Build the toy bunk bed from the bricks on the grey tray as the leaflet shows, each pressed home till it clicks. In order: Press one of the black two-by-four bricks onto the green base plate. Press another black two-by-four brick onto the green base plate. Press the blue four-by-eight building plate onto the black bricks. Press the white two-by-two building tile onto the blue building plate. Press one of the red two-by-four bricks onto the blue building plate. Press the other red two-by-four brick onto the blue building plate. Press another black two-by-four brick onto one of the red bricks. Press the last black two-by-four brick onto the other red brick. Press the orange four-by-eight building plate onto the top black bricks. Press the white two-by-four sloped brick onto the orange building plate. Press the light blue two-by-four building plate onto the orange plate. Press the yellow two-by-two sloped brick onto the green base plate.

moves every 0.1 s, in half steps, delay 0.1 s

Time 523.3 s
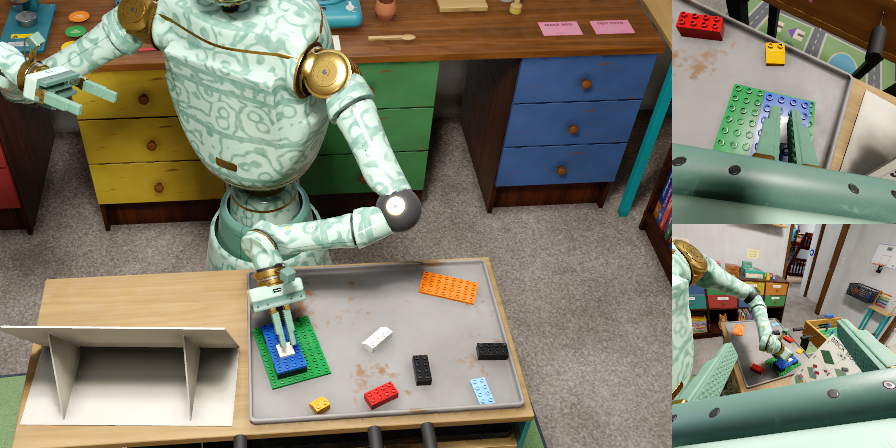C544 R392750585591512460467461414110e334793657 L485850517525566429406499467039e542793558

L577486464501490498540e545460504
L588494462500492500500
L588498462500494500500
L588502462500492500500
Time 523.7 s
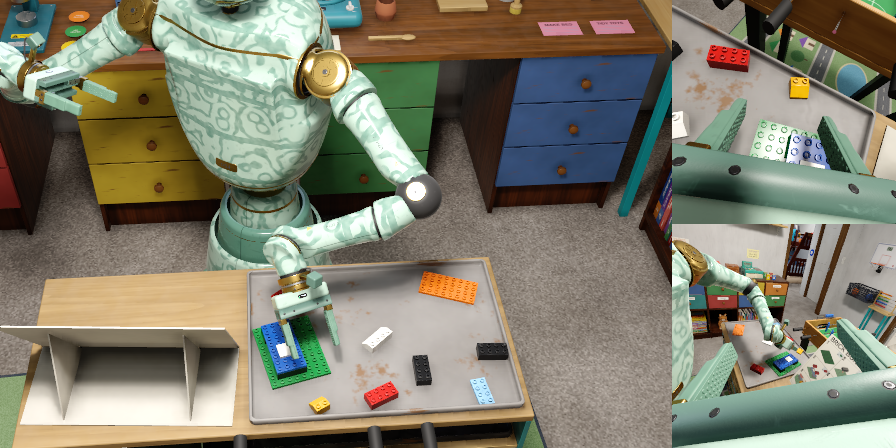C544 R392750585591512459467461414110e333794657 L503847509529566430408500461079e553784560

L586506461500492500500
L586512461498494499500
L584516462499494497500
L576520468501492498500
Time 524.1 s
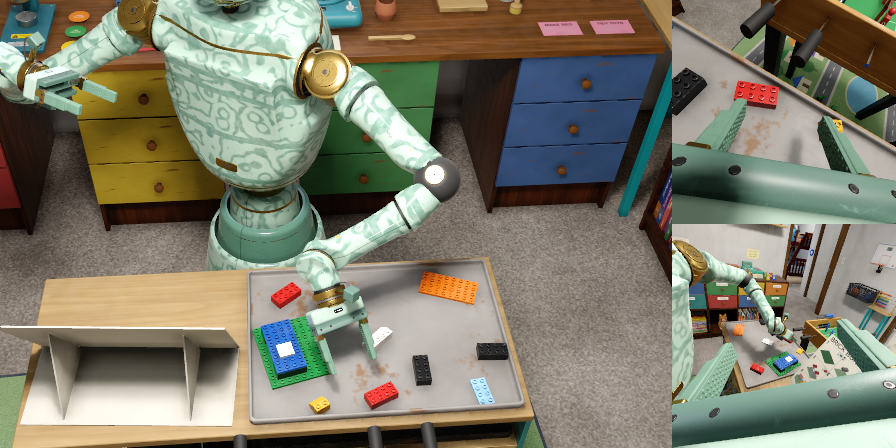C544 R392750585591512459467461414110e333794657 L521849501534565432410500456079e560778565

L561524474500492500500
L539528483500494500500
L520528492500496500500
L508518496
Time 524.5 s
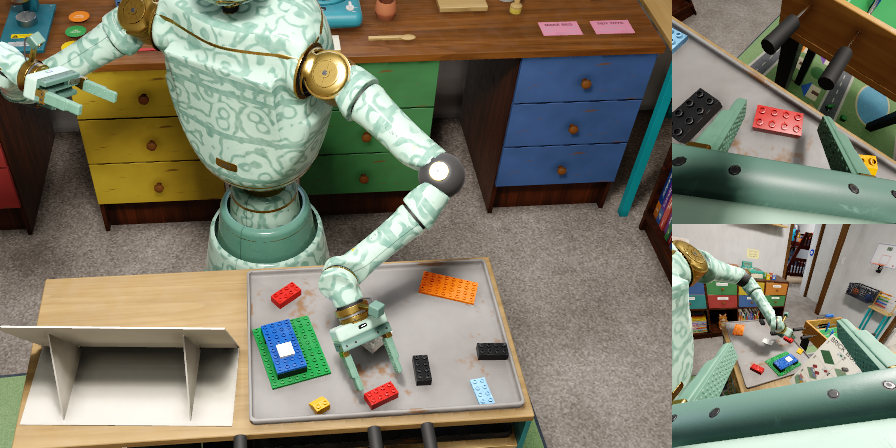C544 R392750585591512459467461414110e333794657 L530854497537565433412500452079e561778565

hold
L501504498
hold
L501506496
L504512489
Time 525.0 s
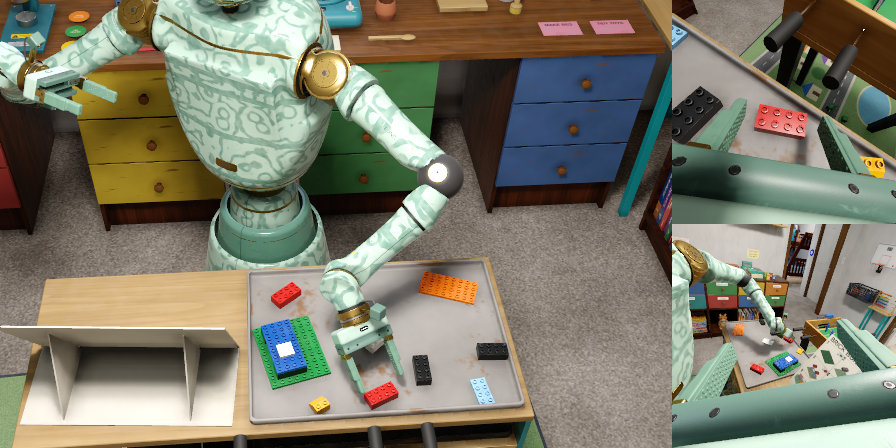C544 R392750585591512459467461414110e333793657 L531855497537565433412500452079e561779565

L508522482
L508530484
L505530491
L501526496
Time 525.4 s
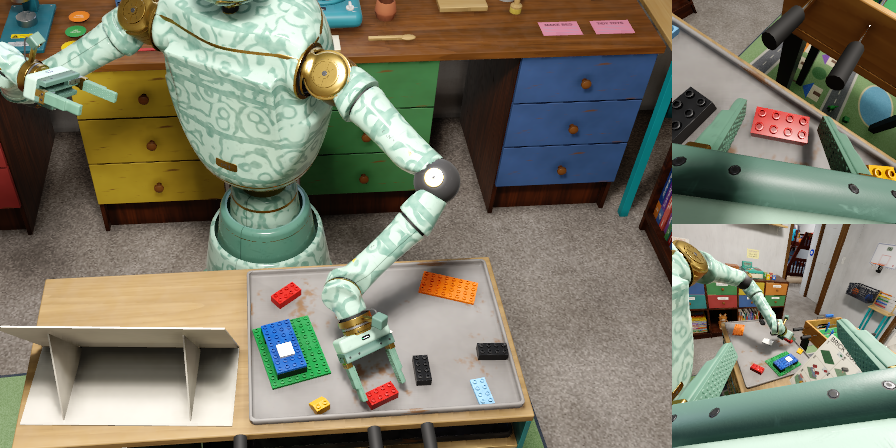C544 R392750585591512459467461414110e333794657 L532860495537565433413500452079e559781564

L501520498
hold
L501506496
hold
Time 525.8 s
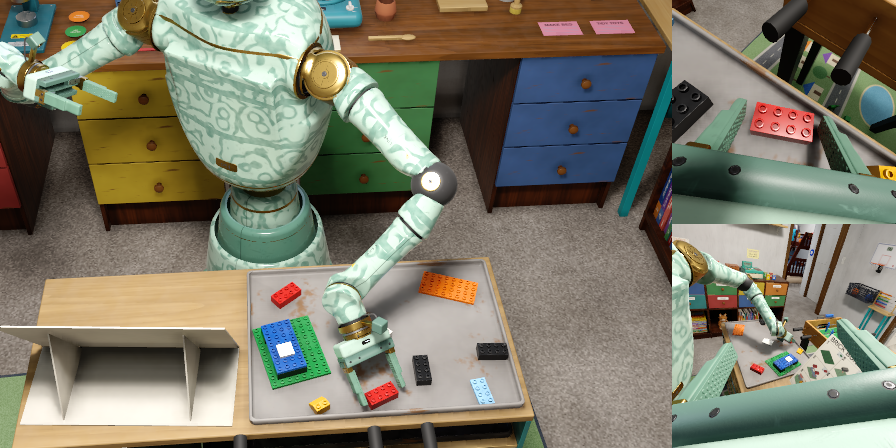C544 R392750585591512459467461414110e333793657 L532863495537565433412500452079e558783564

hold
L501504498500500500460
L501504498500500500460
L501504498500500500460
L501504496500500500490
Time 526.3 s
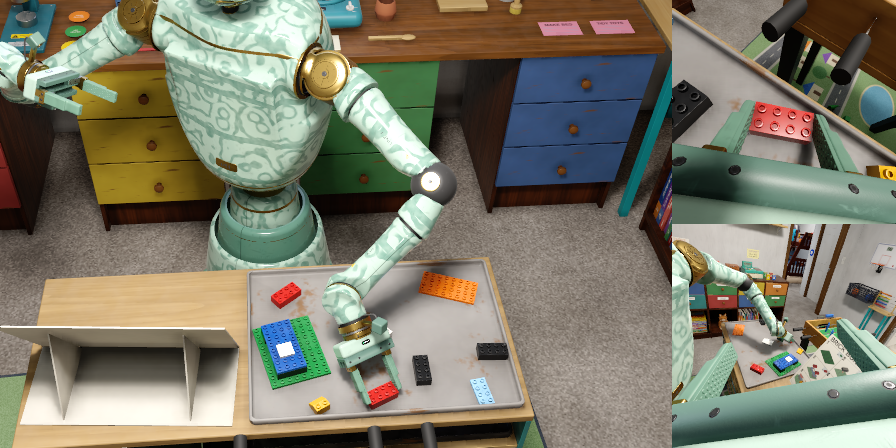C544 R392750585591512459467461414110e333794657 L532863495537565433413500452062e558783564

L501500496500500500490
L499482497500502500490
L494462500
L470450507502506501500
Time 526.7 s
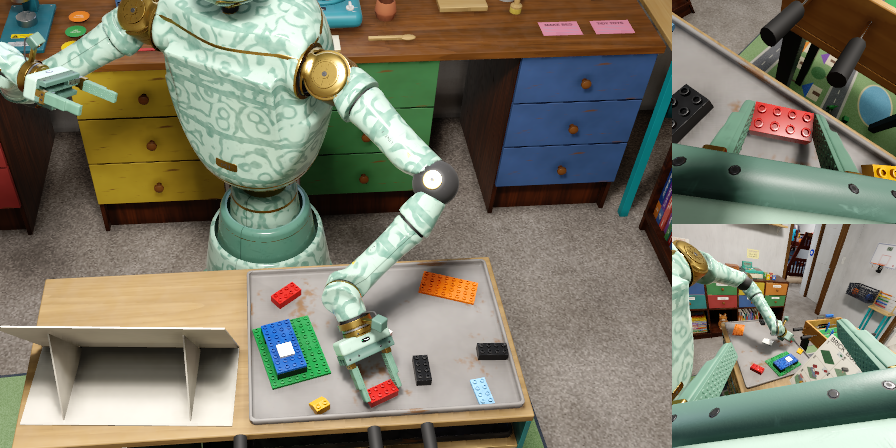C544 R392750585591512460467461414110e333794657 L531858495536564433412500453062e560780565

L443446515500508500500e502478494
L422456521500508500500
L412472524500508500500
L407486526500508500500
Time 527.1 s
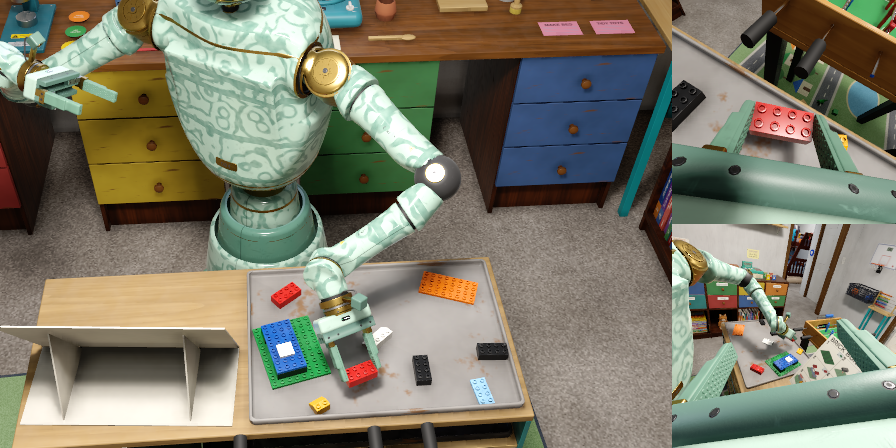C544 R392750585591512460467461414110e334793657 L516848500532565431409500458062e558779563

L407492526500506500500
L407498526500506500500
L410504525500508500500
L419512524502508501500
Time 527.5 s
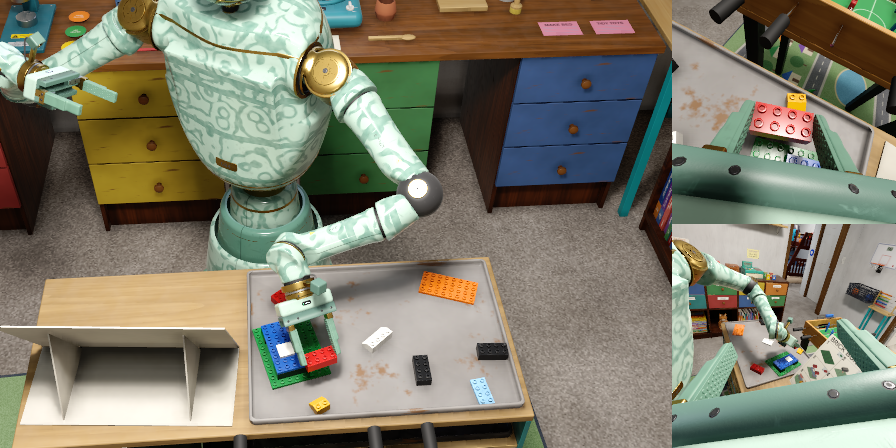C544 R392750585591512460467461414110e334793657 L495846507528564429407500463062e548787558

L435518519502508501500e453528483
L459524510500508500500
L480528504500506500500
L494520500
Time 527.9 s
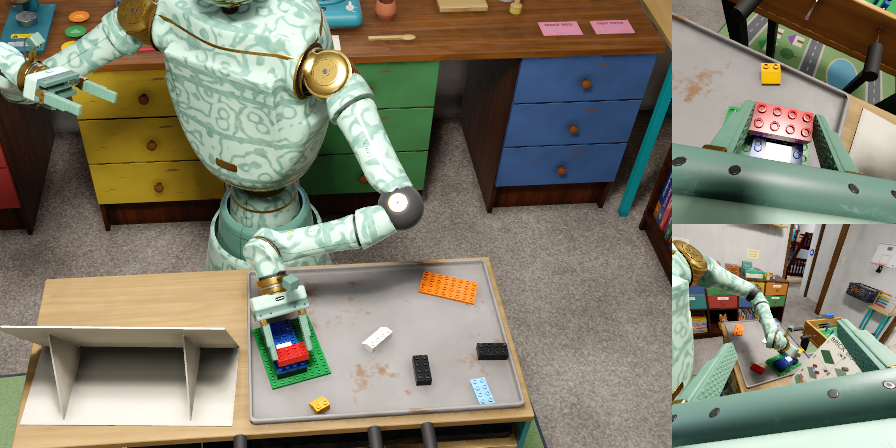C544 R392750585591512460467461414110e333794657 L485850510524564428405500468062e541791556

hold
hold
hold
L501510496
L501516496
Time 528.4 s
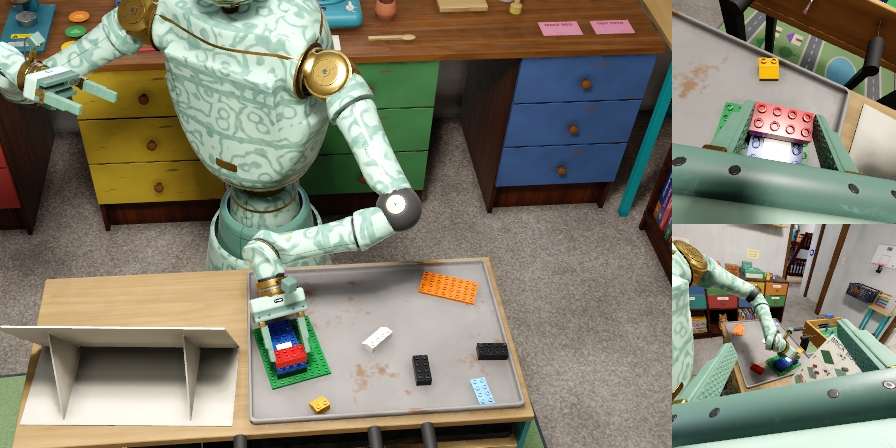C544 R392750585591512459467461414110e333794657 L485852511524565428405500469062e540792556

L501516496
L501514496500498500500
hold
L501506498500500500500
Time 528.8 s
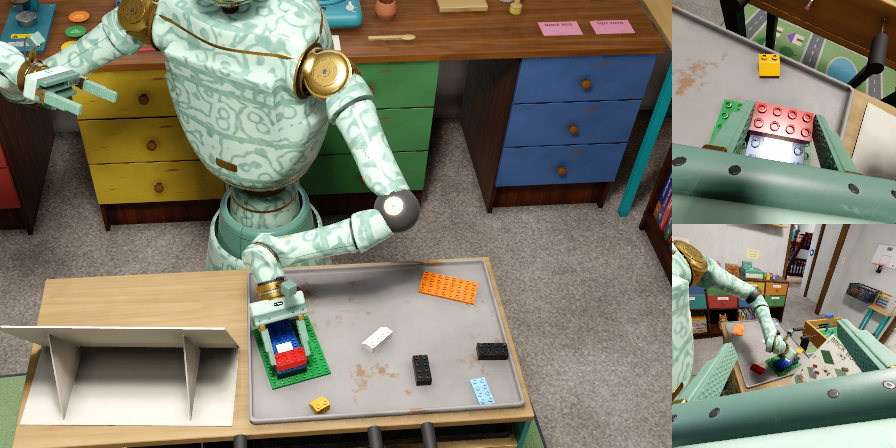C544 R392750585591512459467461414110e333794657 L485854510525564427405500468062e539793556

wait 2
L501514496
L502520494502500501500
L502528494504500501500
L502532492
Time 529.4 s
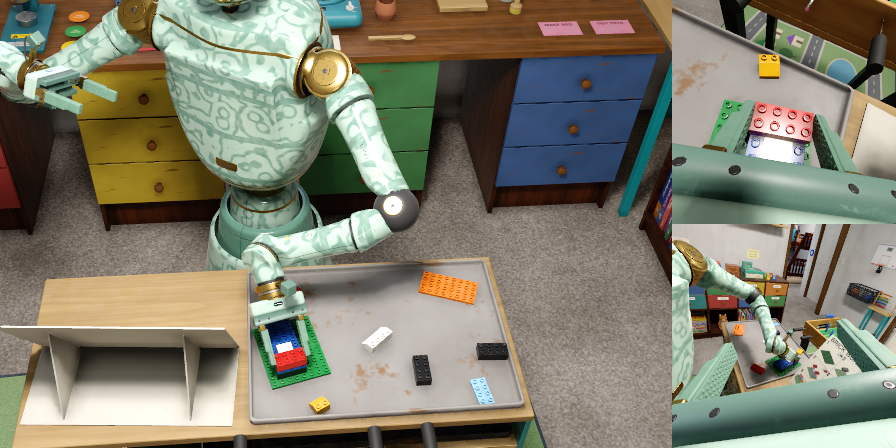C544 R392750586591512459467461414110e333794657 L485854510525564427405500468062e539793556

hold
L504526495
L503518497
L501508498502500501500
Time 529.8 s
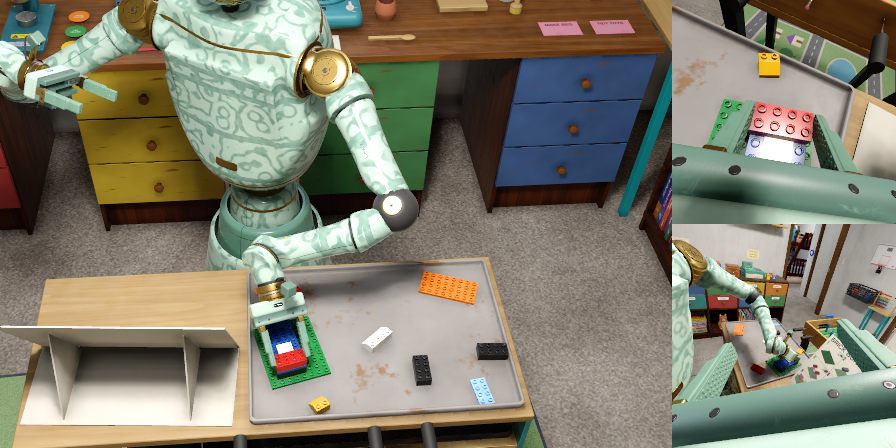C544 R392750585591512459467461414110e333794657 L485854510525563427405500468062e539794557

L501506498
hold
hold
hold
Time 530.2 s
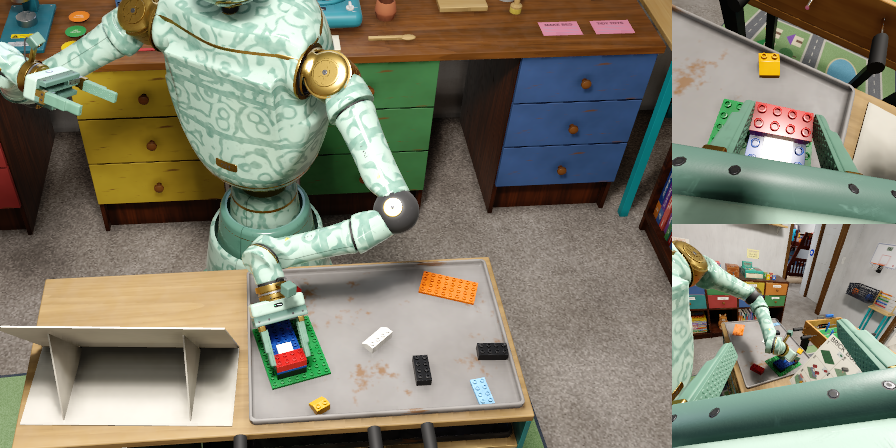C544 R392750585591512459467461414110e333794657 L485854510525563427405500468062e539794557

L501506498502500501517
hold
hold
hold
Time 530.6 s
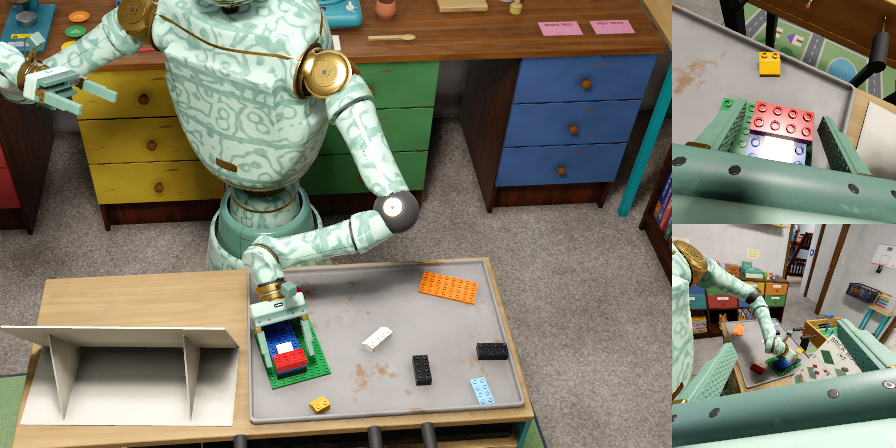C544 R392750585591512459467461414110e333794657 L485855510525564427405500468079e539794557

L501498496
L501482496
L501466504502496501500
L497466535504486501500
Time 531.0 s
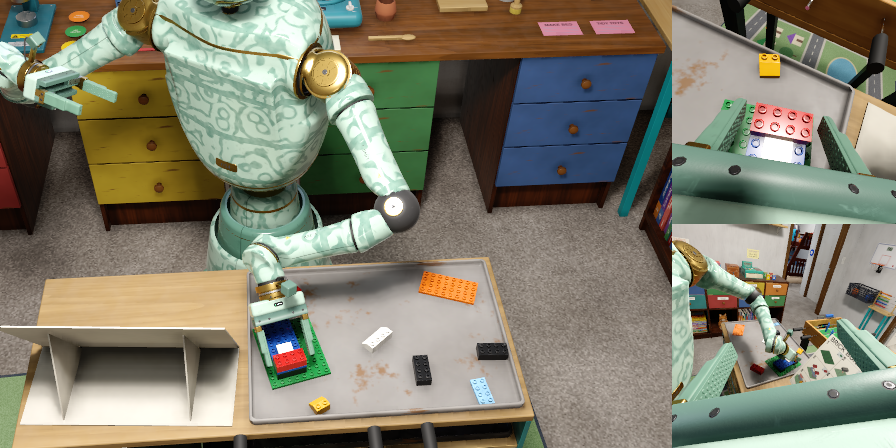C544 R392750585591512460467461414110e333794657 L485852511525564427405500468079e540792556

L494476570504478501500
L492488590504478501500e474542515
L490498594503482499500e470550520
L491504573503488499500e471538512
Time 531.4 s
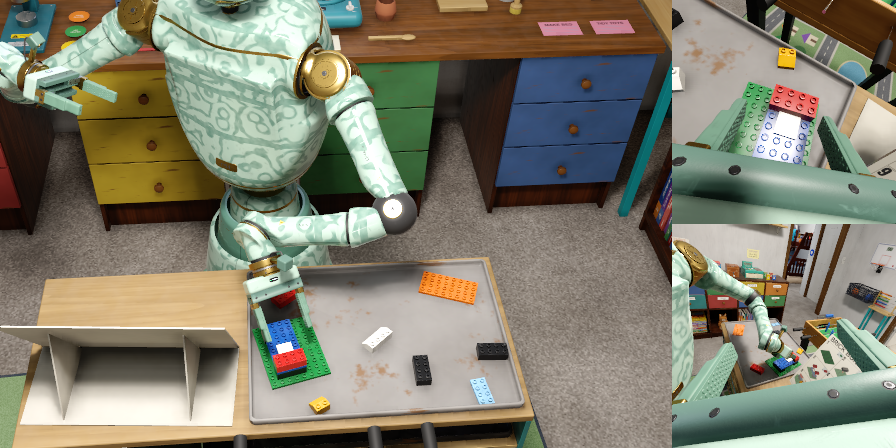C544 R392750585591512460467461414110e333793657 L484846527534567434411500455079e537799559

L486508548501494503500e461488472
L491510535501494503500e450442441
L500510532502492501500e445436444
L503510537502490501500e439446455
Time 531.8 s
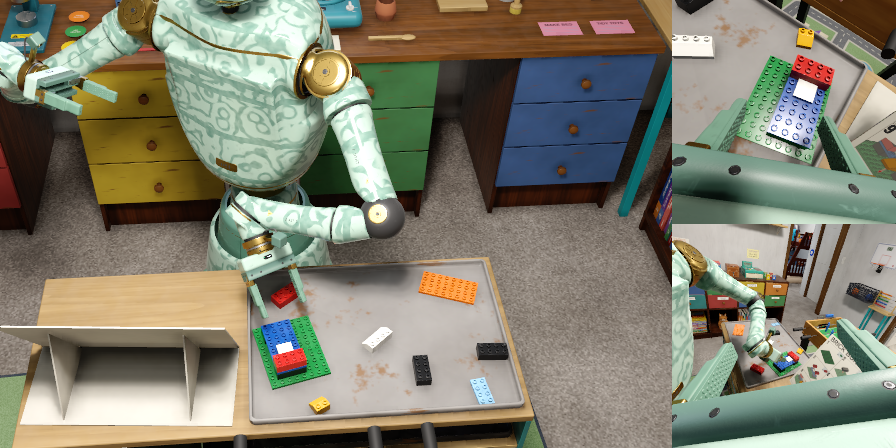C544 R392750585591512459467461414110e333793657 L481846539537567436413499450079e529792552

L495514561504488501500e404442452
L490520583504484501500e366438454
L495524580502482501500e362450472
L497528568504482501500e385472492
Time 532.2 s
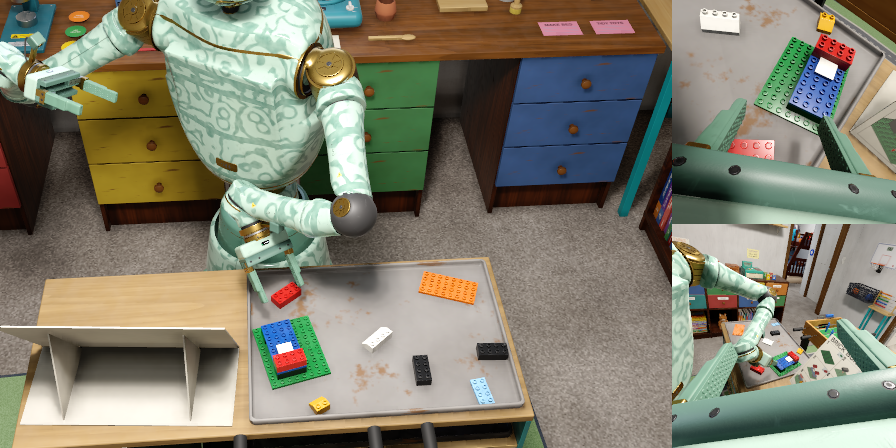C544 R392750585591512459467461414110e333793657 L480849554542568440418499442079e507782544

L500532546504484501500
L501532523504486499500
L501522509
L500510500502498501500
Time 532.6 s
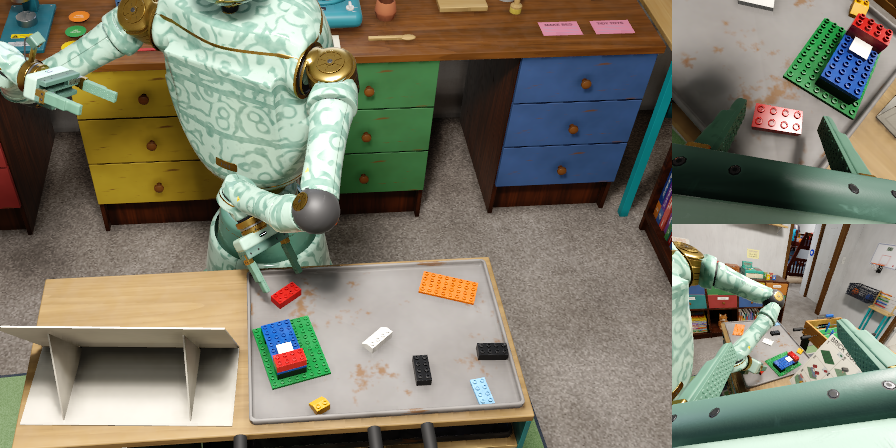C544 R392750585591512460467461414110e333793657 L480855563548569446425500434079e499784545

hold
hold
L512510489500498500500
L519520481
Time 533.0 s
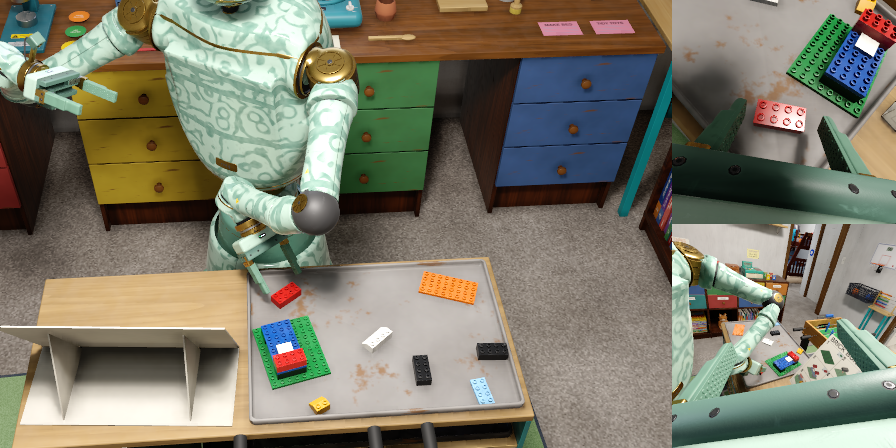C544 R392750585591512459467461414110e333793657 L480855563548569446425500434079e500784545

L516528484502498501500
L509530490
L504526493
L504520495
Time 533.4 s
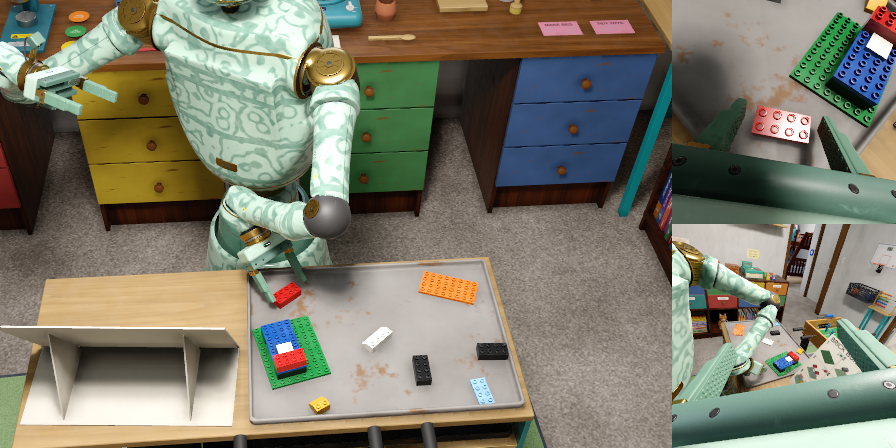C544 R392750585591512459467461414110e333793657 L483860561549570447426501433079e505789547

hold
L501506498
hold
hold
